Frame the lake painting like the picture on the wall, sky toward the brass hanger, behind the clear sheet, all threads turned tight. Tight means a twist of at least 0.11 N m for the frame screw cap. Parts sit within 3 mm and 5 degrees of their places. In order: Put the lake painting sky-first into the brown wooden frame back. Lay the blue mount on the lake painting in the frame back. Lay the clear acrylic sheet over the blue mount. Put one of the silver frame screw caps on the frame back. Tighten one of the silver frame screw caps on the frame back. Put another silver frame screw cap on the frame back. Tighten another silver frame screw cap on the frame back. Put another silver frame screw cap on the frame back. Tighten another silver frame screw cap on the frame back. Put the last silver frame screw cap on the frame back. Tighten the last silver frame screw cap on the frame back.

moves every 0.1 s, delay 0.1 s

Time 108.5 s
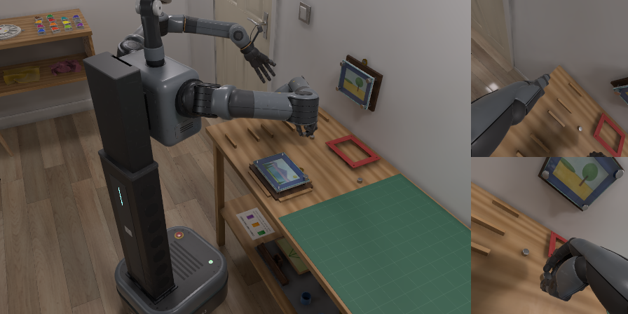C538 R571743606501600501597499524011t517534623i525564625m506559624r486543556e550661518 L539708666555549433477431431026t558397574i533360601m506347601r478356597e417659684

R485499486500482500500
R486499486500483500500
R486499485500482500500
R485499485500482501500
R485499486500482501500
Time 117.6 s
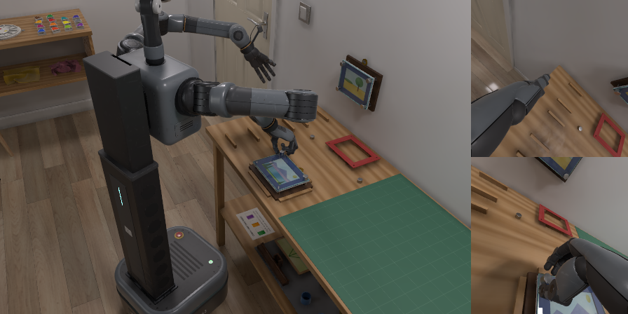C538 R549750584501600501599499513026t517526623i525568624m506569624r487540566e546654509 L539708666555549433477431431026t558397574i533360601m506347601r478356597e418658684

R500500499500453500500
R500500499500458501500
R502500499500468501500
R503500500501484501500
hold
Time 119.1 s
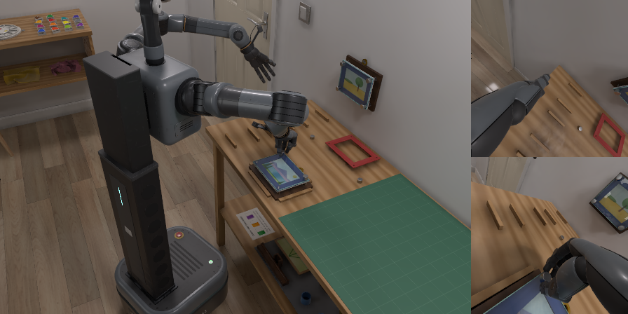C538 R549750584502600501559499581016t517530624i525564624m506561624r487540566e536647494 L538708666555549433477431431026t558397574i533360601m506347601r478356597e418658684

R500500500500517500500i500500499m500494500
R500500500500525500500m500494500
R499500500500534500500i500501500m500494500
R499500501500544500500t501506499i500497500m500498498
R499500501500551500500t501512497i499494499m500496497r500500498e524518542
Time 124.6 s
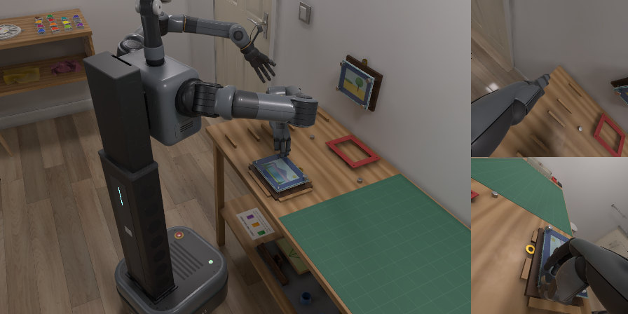C538 R548750584501600501524501403027t517525624i525568625m506569624r487541567e552671530 L539708666555549433477431431026t558397574i533360601m506347601r478356597e418658684

R500500500500449500500
R500499500500449500500
R499499500500449500500
R499500499500449500500
R500500499500449500500
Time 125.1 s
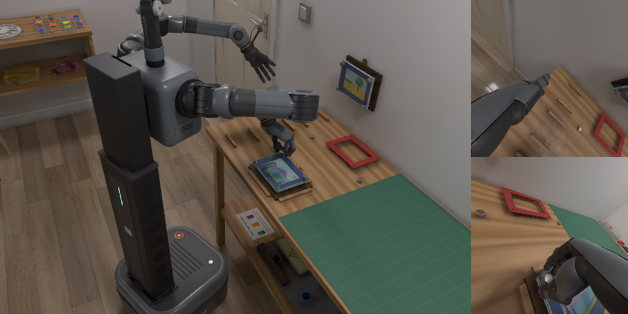C538 R548750585501600501594500465027t517525624i525568625m506569624r487541567e551662521 L539708666555549433477431431026t558397574i533360601m506347601r478356597e417659684

R500499499500448500500
R500499499500448500500
R500500499500450500500
R500500499500453500500
R501500499500457501500
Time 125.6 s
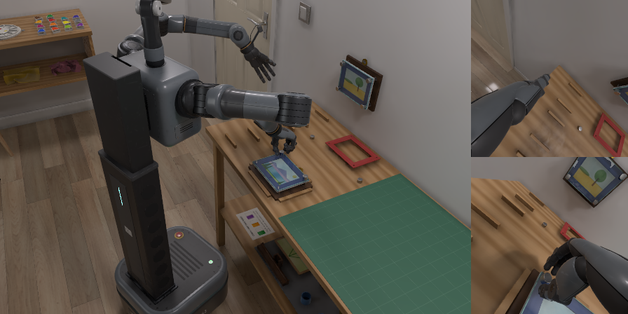C538 R548750584501600500583499556027t517525624i525568625m506569624r487541567e541651500 L538708666555549433477431431026t558397574i533360601m506347601r478356597e417659684

R502500499501468501500
R503500500502485500500
hold
hold
hold
R500500500t500506500i499494500m500496501
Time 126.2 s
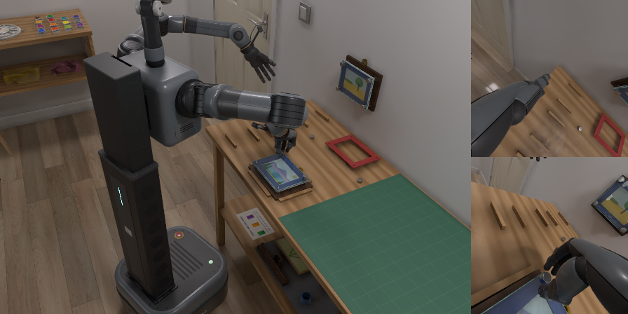C538 R548750584502600501556498583027t517525624i525568625m506569624r487541567e535648492 L539708666555549433477431431026t558397574i533360601m506347601r478356597e417659684

hold
R500500500500501500500t500506500i499494500m500495500
R500500500500502500500i499493500m500494500
R500500501500503500500t500500499i500498499m500494499
R500500500500505500500i500499499m500494500
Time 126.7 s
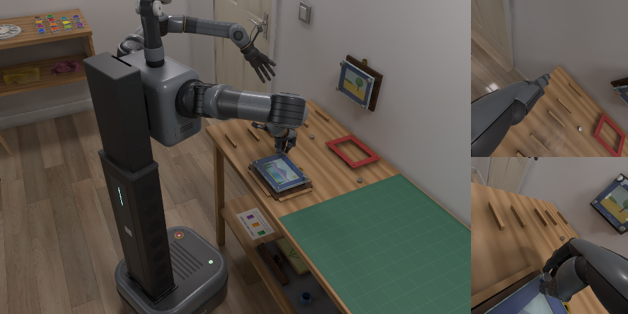C538 R548750584501600501558498582016t516530624i525562626m506562625r487541567e535648493 L538708666555549433477431431026t558397574i533360601m506347601r478356597e417659684

R499500500500508500500m500494500
R500500500500513500500m500495500e506500507
R500500500500522500500m500499500
R499500500500530500500t501507499i500496499m500498498r500500499
R499501501500540500500t502514497i499493498m500496497r500500497
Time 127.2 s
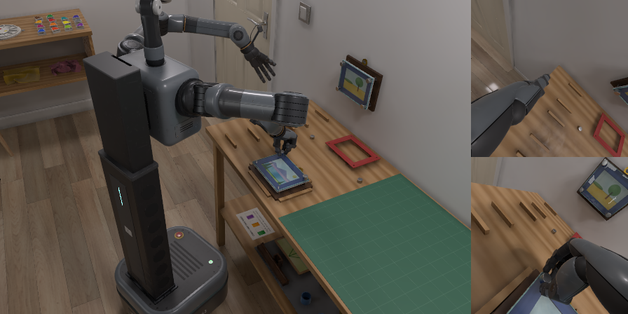C538 R548750584501600501578498563014t516529623i525562625m506557625r487541567e538649496 L539708666555549433477431431026t558397574i533360601m506347601r478356597e418658684

R499500501500549500500t502516495i499492497m500493496e525516539 L500500500
R500500501500553500500r500500497
R500500501499554500500t503515496i499492498m500493497r500500497
R500500501499554500500r500500497
R500499501499553500500r500500497
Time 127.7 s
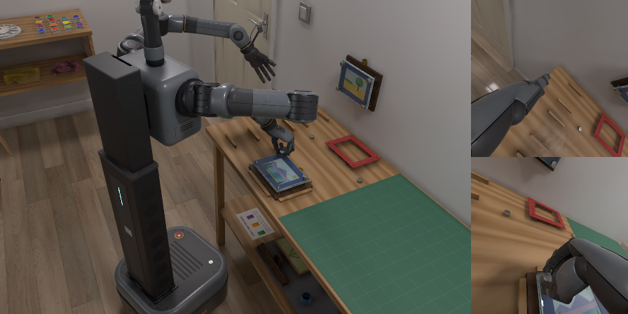C538 R548750584501600502597500476011t516531623i525561625m506556624r487541562e549658514 L539708666555549433477431431026t558397574i533360601m506347601r478356597e418658684

R500499501499554500500
R500500501500554500500r500501497
R500500501500553501500e502515516
R500500501500554501500
R500500500500554501500i499491497r500501498e500508507
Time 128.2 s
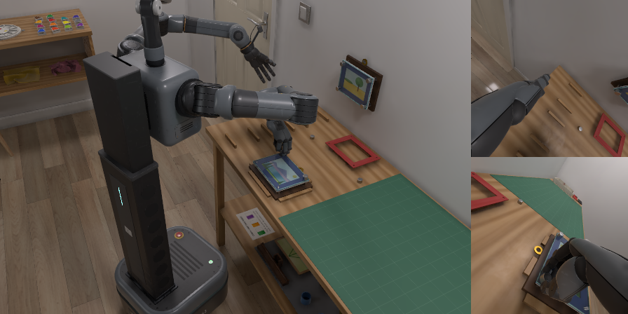C538 R548750584501600501533501406011t516531623i525561625m506556624r487542558e552668529 L538708666555549433477431431026t558397574i533360601m506347601r478356597e417659684

R501500500500554501500
R501500500500553500500e499505494
R501500499500553500500 L500500499
R501500498501554501500
R501500498501554501500
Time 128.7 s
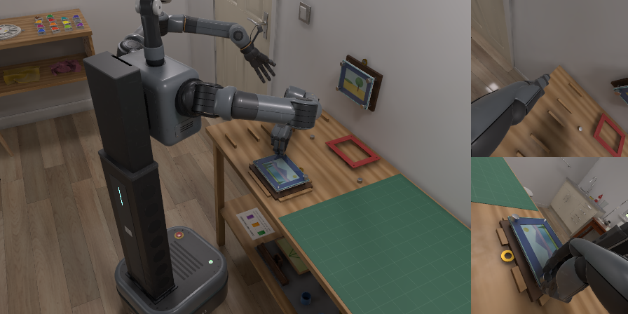C538 R548750585502600500438501421011t516531623i525560625m506556624r486542556e552672528 L539708666555549433477431431026t558397574i533360601m506347601r478356597e418658684

R500500498501554500500
R500500498501554500500
R500500498501554501500
R500500498501554501500
R500500499501554500500
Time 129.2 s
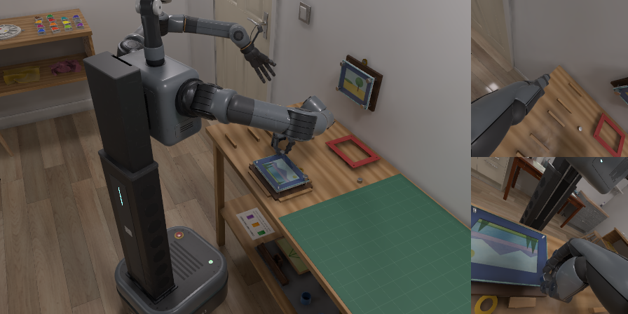C538 R548750584501600500400501509011t516531623i525560625m506556624r486542556e548672512 L539708666555549433477431431026t558397574i533360601m506347601r478356597e418658684

R500500499501554500500
R499499499501554500500
R499499499501553500500 L499500500
R500500498501554500500t504516495
R500500498501550500500
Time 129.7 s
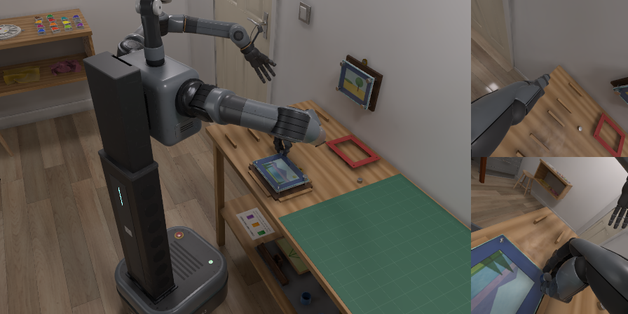C538 R548750584501600500453501588011t516531623i525560625m506556624r486542556e539660494 L539708666555549432477431431026t558397574i533360601m506347601r478356597e418658684

R500499499501531500500
R499499499501512500500
hold
hold
Rt503511497i499493498m500495498 L499499500
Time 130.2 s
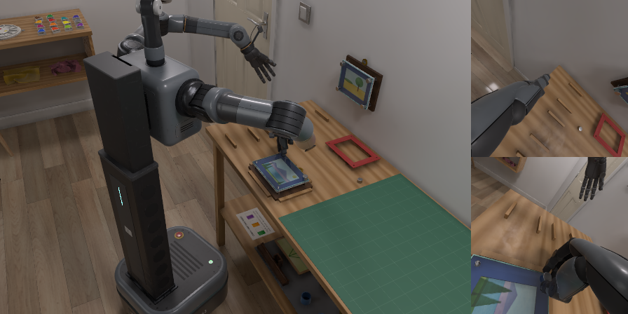C538 R549750584501600501490499600011t516532623i525561625m506556624r486542556e535653490 L539708666555549433477431431026t558397574i533360601m506347601r478356597e418658684

R499498499500498499500t501504499i500498499m500498499
R499498499500491499500t500499500i500501500m500501500
R499499499500482500500t500499500i500501500m500501500
R500499499500468500500t500498500i500501500m500501500
R500499499500455500500t500498500i500502500m500502500
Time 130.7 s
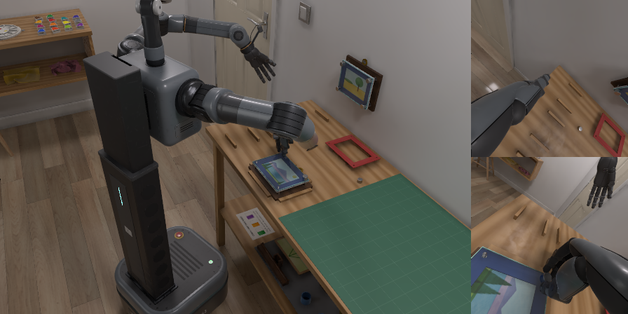C538 R548750584501600501471500596015t516530623i525563625m506559625r486542556e535654491 L539708666555549433477431431026t558397574i533360601m506347601r478356597e418658684

R500499500500449500500t500494500i500505499m500507499r500499502
R500500500500448500500t500496500i501505499m500510499r500499505e519525528
R500500500499449500500i500503500m500509499r500499505
R500499500499449499500m500504500r500499506
R500500500499448499500t501500500r500499505
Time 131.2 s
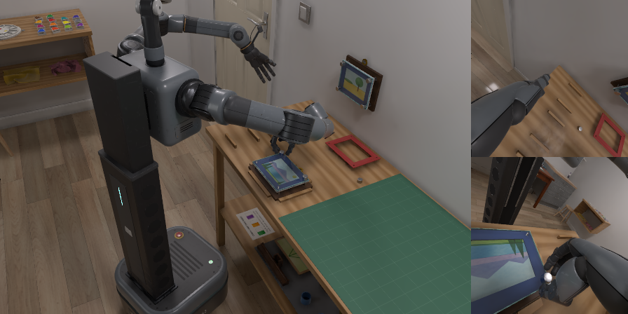C538 R548750584501600502406500533027t516525623i525569625m506569624r487541561e544667502 L539708666555549433477431431026t558397574i533360601m506347601r478356597e418658684

R500500501499448500500m500499500r500499504
R500500501499448500500m500499500r500500503
R500499500499448499500
R500499500499449499500
R499500501499449499500
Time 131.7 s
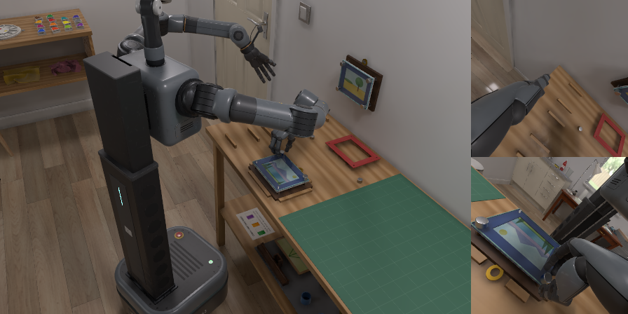C538 R548750584500600501420501440027t517525623i525568625m506568624r487540567e550674521 L539708666555549433477431431026t558397574i533360601m506347601r478356597e418658684

R499500500500448499500
R500500500500448499500
R500500500500448499500e502488510
R499500500500448499500
R499499500500449499500
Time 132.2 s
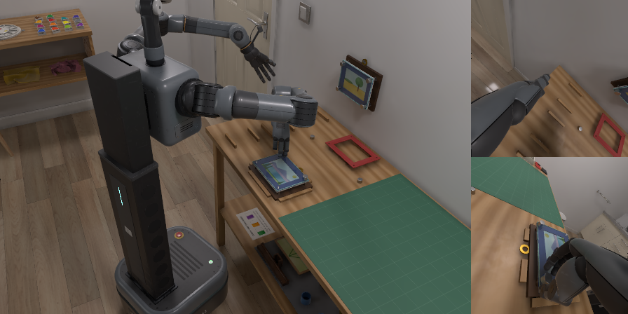C538 R548750584501600502504502400027t517525623i525568625m506568624r487540567e552671530 L539708666555549433477431431026t558397574i533360601m506347601r478356597e418658684

R499500500500449500500
R500500500500448500500
R500500499500449499500
R499500499500449499500
R499499499500449500500
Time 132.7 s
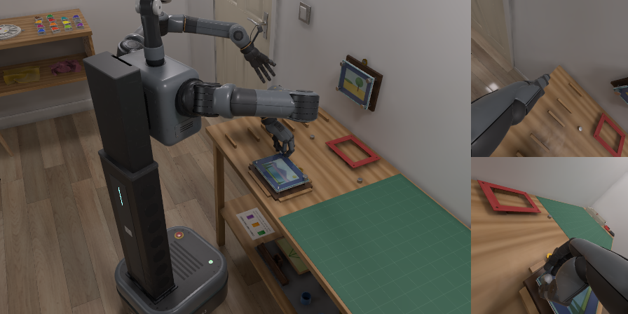C538 R548750584501600502585500447027t517525623i525568625m506568624r487540567e552663524 L539708666555549433477431431026t558397574i533360601m506347601r478356597e418658684

R500499500500449500500
R500500499500449500500
R500500499500449500500
R500500499500449500500
R500500499500452500500
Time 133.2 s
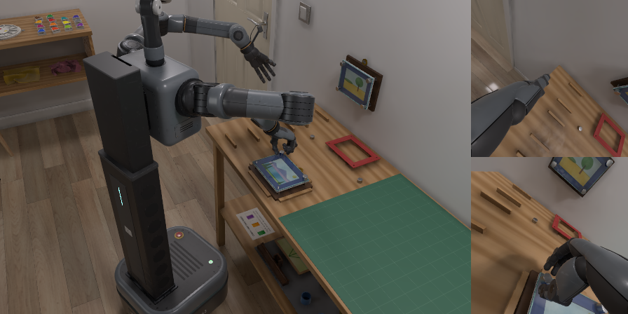C538 R548750584501600501592499540026t517525623i525568625m506568624r487540567e544653504 L539708666555549433477431431026t558397574i533360601m506347601r478356597e418658684

R500500498500457501500
R502500499501468501500
R503499500502485500500
hold
hold
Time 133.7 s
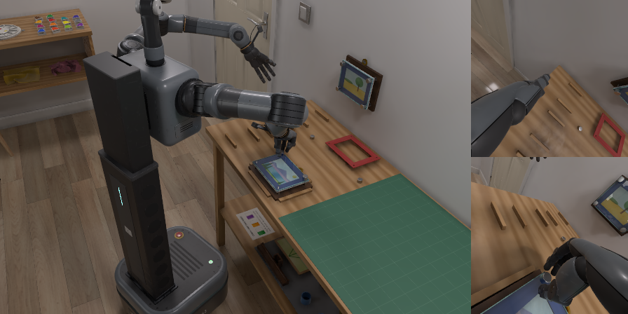C538 R548749584502600501556498583026t517525623i525568625m506568624r487540567e535647493 L539708666555549433477431431026t558397574i533360601m506347601r478356597e418658684

R501501501t500502500i500496499m500498500
R500501501500501500500t500505500i499494499m500496500
R500501500500502500500i499494500m500496500
Rt500504500m500496500
R500500500500503500500t500504500i500496500m500496500
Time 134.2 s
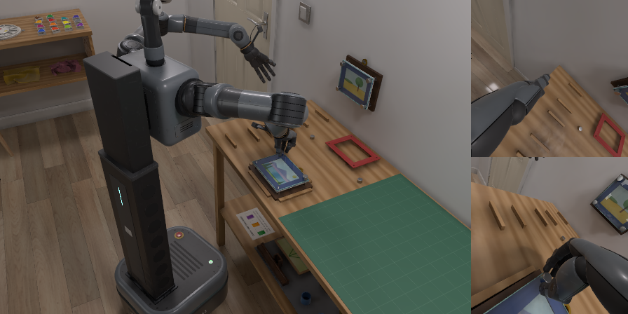C538 R548750584501600501557498582018t517529623i525563625m506564624r487540567e535648493 L539708666555549433477431431026t558397574i533360601m506347601r478356597e418658684

R500500500500505500500t500499500i500500499m500496500
R500500500500508500500m500496500
R500500500500513500500i500501500m500495500
R500500500500522500500i500501500m500495500
R500500500500530500500i500502500m500495500e514505520
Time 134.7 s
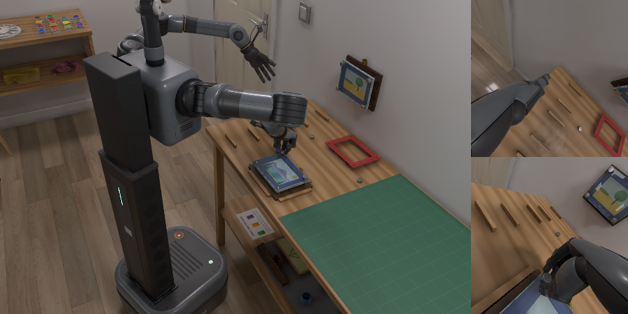C538 R548750584501600501570498571016t517528624i525563624m506559625r487540567e537648494 L539708666555549433477431431026t558397574i533360601m506347601r478356597e418658684

R499501501499541500500t500506499i500499500m500499499r500500499
R499500502499550500500t501512497i500495499m500497497r500500497
R499500501500554500500t502517495i499492498m500494496
R500499501500555500500t502515496r500500497
R500499501499555500500m500492497r500500497
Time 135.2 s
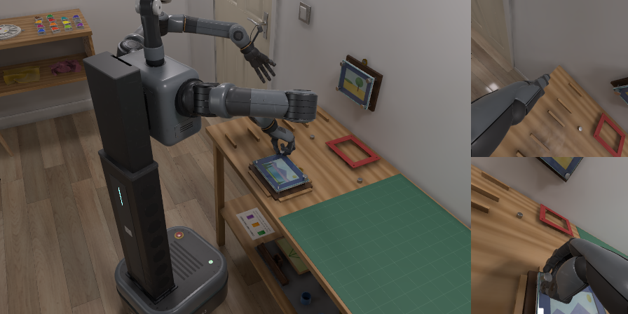C538 R548750584501600502600499494012t516532623i525562624m506558624r487540564e547655511 L539708666555549433477431431026t558397574i533360601m506347601r478356597e418658684

R500499501499554500500r500500497
R500499501500554500500r500500497
R500499501500555500500i499493498r500500497
R500499500499555501500
R500500500500555501500t503513496r500501497
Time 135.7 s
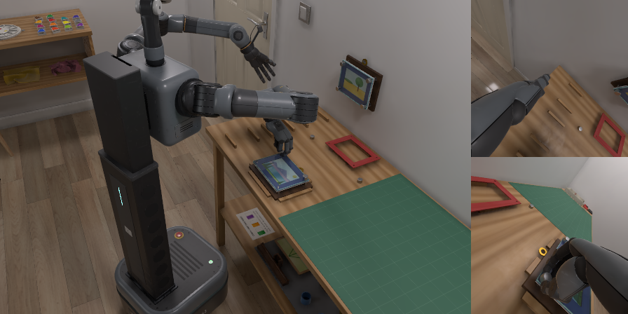C538 R548750584501600501547501412011t516532623i525562624m506557624r487541560e552667528 L539708666555549433477431431026t558397574i533360601m506347601r478356597e417658684

R500500500500555500500e500510502
R500499499500554500500 L500500499
R500499499500554500500t502514496m500494497r500501499 L500499499
R500500499500554501500
R500499498501554500500
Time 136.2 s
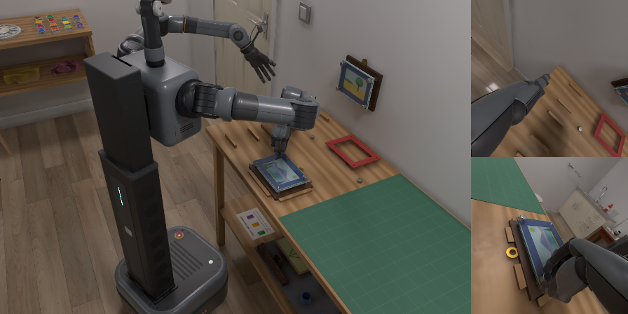C538 R548750584501600501449501414011t517531623i525561624m506556624r487542557e552673529 L539708666555549433477431431026t558397574i533360601m506347601r478356597e417659684

R500499498501554500500
R500500498501555500500
R500499499500551500500
R500499499500532500500 L499500500
hold
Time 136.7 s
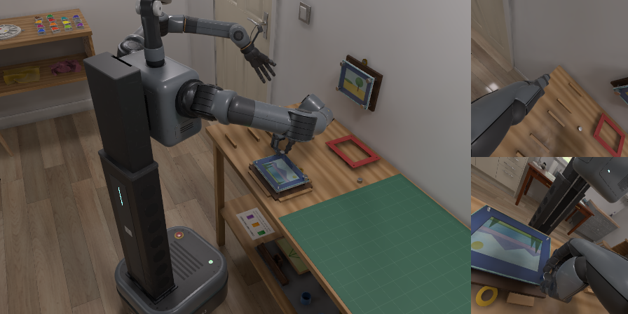C538 R548750584501600500400501492011t517532623i525561624m506557624r486542557e549674514 L539708666555549433477431431026t558397574i533360601m506347601r478356597e418659684

hold
hold
R500499499t501511497i500495498m500495498
R501498499501498500500t500504499i500498499m500498499
R501498499501492500500t500499500i500501500m500501500
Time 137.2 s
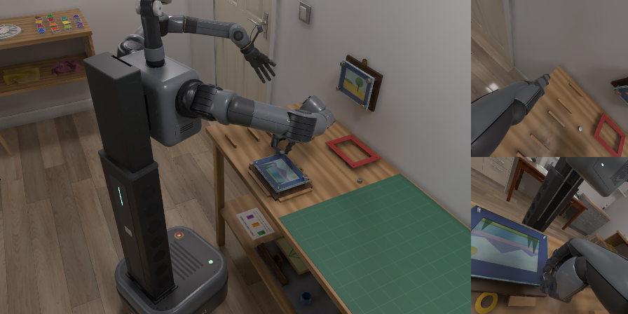C538 R549750584501600500400501495011t517532623i525562624m506557624r486542557e548673512 L539708666555549433477431431026t558397574i533360601m506347601r478356597e417659684

R501498499500485500500t500498500i500501500
R500499499500481500500t500498500i500501500m500501499
R500500500500480500500t500497500i500502500m500502499
R501500500498482503500t500495500i500505500m500507500r500499502
R501499500497485506500t500496500m500510500r500499505
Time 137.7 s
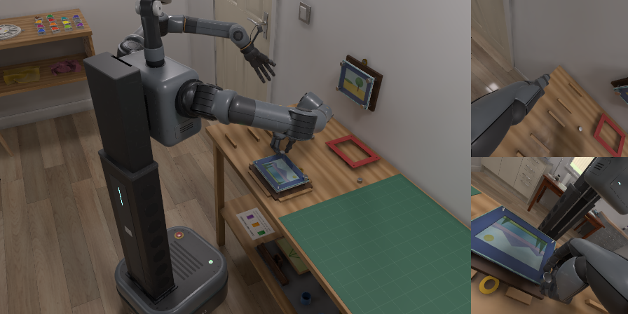C538 R549750584500600501406500467018t516528623i525565624m506560624r486542557e550675517 L538708666555549433477431431026t558397574i533360601m506347601r478356597e417659684

R501500501498492505500r500498506
Rm500503500r500499506
R499500500r500499505
Rr500500504
Rt500503500i500498500m500498500
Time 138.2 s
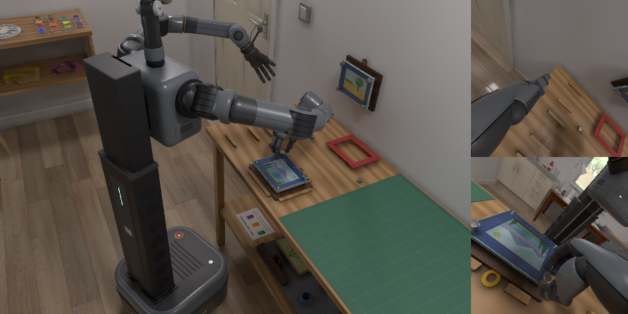C538 R549750584494600498410494457027t516525623i525569624m506568624r487540565e550677522 L539708666555549433477431431026t558397574i533360601m506347601r478356597e417659684

Rt500505500i500496500m500495500
R500501499
Rt500504500i500496500m500495500
Rt500503500i500496500m500495500
R500500500t500504500i500496500m500495500
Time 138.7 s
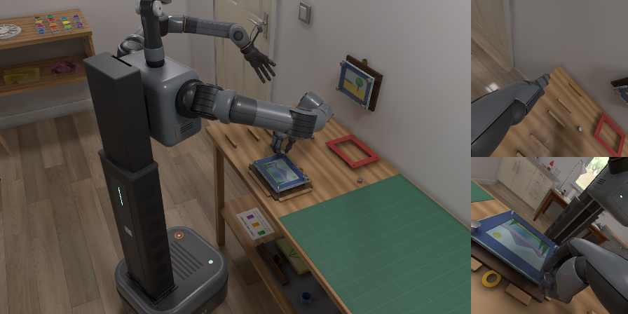C538 R549750584494600498410494457017t516530623i525564624m506563624r487540567e550677521 L539708666555549433477431431026t558397574i533360601m506347601r478356597e417659684

Rt500499500i500496500m500495500
Rt501501500i500499500m500499500
R500500500500501500500t502513496i500495498m500494497r500500499
R501500500500508500500t503526491i499489496m500489494r500500497
R500500500500514500500t504533486i499485494m500485492
R500500499500517500500t504530486i499484494r500500497
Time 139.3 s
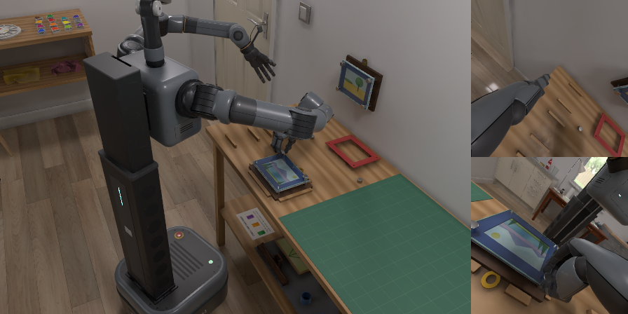C538 R549750584494600498408494462011t517533623i525561624m506560624r487540565e550677521 L538708666555549433477431431026t558397574i533360601m506347601r478356597e417659684

R500500499500518500500t504531487i499483494m500485493r500500497
R499500499500519500500r500500497
R499500499500519500500r500500497
R499500499500518500500t505531486r500500497
R500500499500517500500
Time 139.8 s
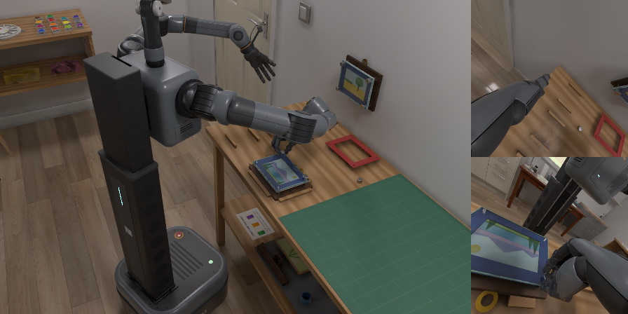C538 R549750584494600500400494495010t516534623i525561624m506559624r487540561e548675513 L539708666555549433477431431026t558397574i533360601m506347601r478356597e417659684

R500500500500511500500r500501498
hold
hold
R500500500500507500500r500501499
R499500500500514499500
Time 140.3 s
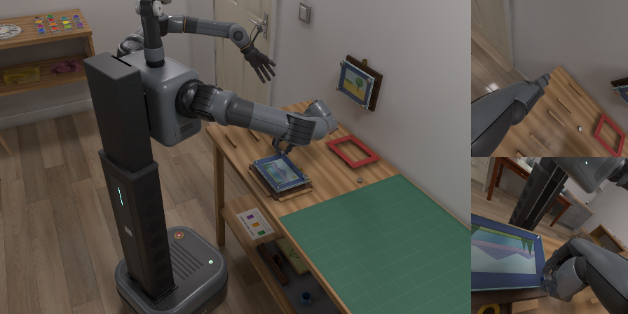C538 R549750584494600501401494511010t516534623i525561625m506559624r487541558e547674510 L539708666555549433477431431026t558397574i533360601m506347601r478356597e417659684

R499500499500516499500
R499500499500516500500
R500500500500516500500
R500500500500516500500
R499500500500516500500
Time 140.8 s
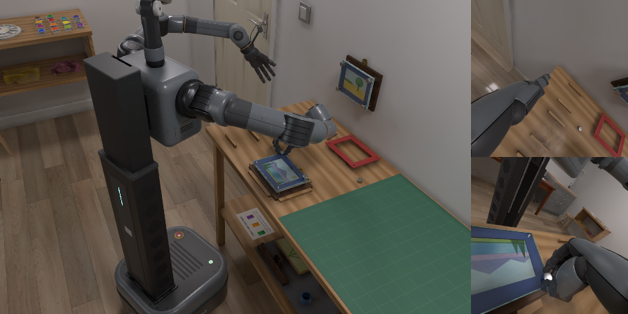C538 R549750583495600502408494539010t516534623i525561625m506559624r487542557e545671503 L539708666555549433477431431026t558397574i533360601m506347601r478356597e417659684

R499500500500516500500
R500500500500516500500
R500500500500515500500
R500500500500509500500
hold
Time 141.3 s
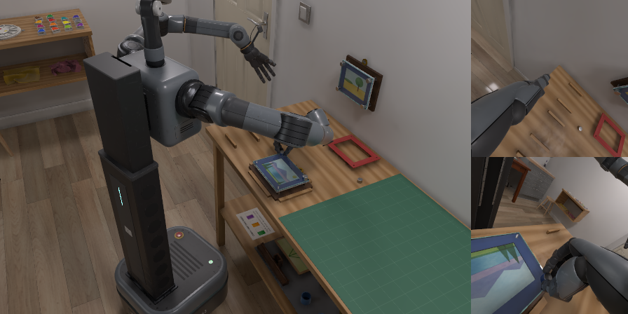C538 R549750583496600504423494564010t516534623i525561625m506559624r487542557e541667497 L539708666555549433477431431026t558397574i533360601m506347601r478356597e417659684

hold
hold
hold
R500500500500507499500
R499500500500514499500
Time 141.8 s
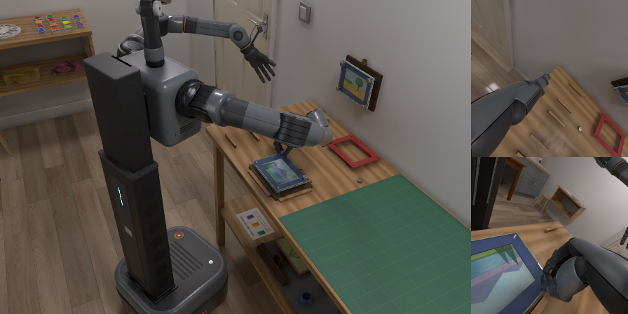C538 R549750583496600504426494567010t516534623i525561625m506559624r487542557e541666497 L538708666555549433477431431026t558397574i533360601m506347601r478356597e417659684

R499500500500516500500
R500500500500516500500
R500500500499516500500
R499500500499516500500
R499500500500517500500
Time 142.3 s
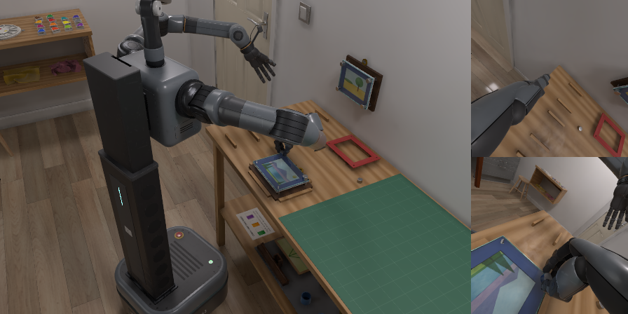C538 R549750583497600505449495586010t516534623i525561625m506559624r487542557e538661492 L538708666555549433477431431026t558397574i533360601m506347601r478356597e417659684

R499500500500516500500
R500500500500516500500t506531486i499483493r500501499
R500500500500515500500
R500500500500510500500
hold
